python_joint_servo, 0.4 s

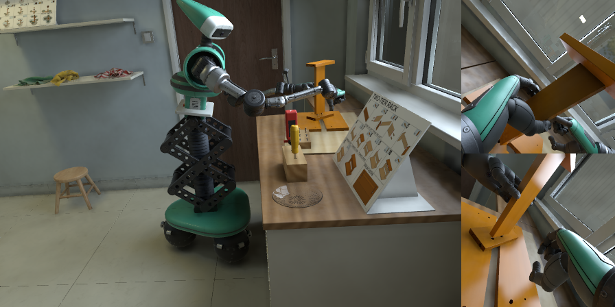R joints 60 32 -33 64 94 -58 -57, 686 -169 849, 23 35 -91, 50 76 42, 7, tips 18 31 107, 18 63 108, 6 43 74, -10 40 66, -21 39 59. L joints 37 15 -41 97 158 28 -43, 645 -46 924, 52 -86 -4, -86 -52 0, 54, tips 14 -10 124, 23 -79 125, 6 -80 126, -10 -43 56, -22 -42 51. Torso joints 188. Base. Camera 184 -1836 1291, -2 93 -36, 100 -1 -9
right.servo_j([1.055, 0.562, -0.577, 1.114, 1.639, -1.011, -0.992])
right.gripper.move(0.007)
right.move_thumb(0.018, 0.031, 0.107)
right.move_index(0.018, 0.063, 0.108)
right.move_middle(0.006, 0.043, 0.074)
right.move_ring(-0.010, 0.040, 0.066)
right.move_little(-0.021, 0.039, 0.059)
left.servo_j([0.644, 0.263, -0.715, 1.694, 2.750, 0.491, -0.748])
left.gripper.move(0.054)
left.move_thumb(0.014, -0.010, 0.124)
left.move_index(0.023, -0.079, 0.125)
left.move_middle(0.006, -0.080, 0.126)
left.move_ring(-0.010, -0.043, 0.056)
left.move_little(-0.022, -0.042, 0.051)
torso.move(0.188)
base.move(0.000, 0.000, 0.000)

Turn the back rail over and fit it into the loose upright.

right.servo_j([1.054, 0.562, -0.577, 1.115, 1.639, -1.011, -0.991])
right.move_middle(0.007, 0.043, 0.074)
right.move_ring(-0.010, 0.040, 0.065)
left.servo_j([0.644, 0.262, -0.721, 1.691, 2.751, 0.497, -0.750])
left.gripper.move(0.039)
left.move_thumb(0.017, -0.042, 0.118)
left.move_index(0.023, -0.064, 0.123)
left.move_middle(0.006, -0.065, 0.122)
left.move_ring(-0.011, -0.042, 0.056)
